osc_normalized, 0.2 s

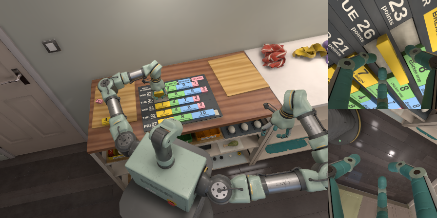R 428 -356 166, 0 0 -100, 56 -83 0, 48, tips 0 -54 147, 18 11 147, -19 10 147. L 487 328 46, 0 0 -100, 78 63 0, 48, tips 0 54 146, 18 -11 146, -18 -10 146. Base. Camera -220 -212 1041, 50 36 -79, 48 -87 -10

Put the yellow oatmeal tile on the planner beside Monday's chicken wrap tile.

[0.000, 0.000, 0.000, 0.000, 0.000, 0.000, 0.32, 0.000, 0.000, 0.000, 0.000, 0.000, 0.000, 0.000, 0.000, 0.000, -0.022, -0.022, -0.029, 0.000, 0.000, 0.000, 0.33, 0.000, 0.000, 0.000, 0.000, 0.000, 0.000, 0.000, 0.000, 0.000, 0.000, 0.000, 0.000]
